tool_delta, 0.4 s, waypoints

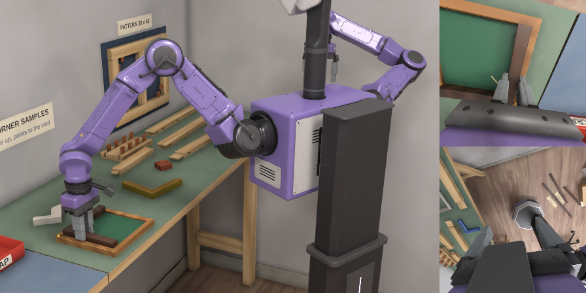R 359 480 1954, 0 100 0, 88 0 -48, 94. L -360 728 1273, 1 100 0, -42 0 -91, 21. Base. Camera 761, 0 36 93, 100 0 0

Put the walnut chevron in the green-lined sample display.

R500500500 L500500500500500500515
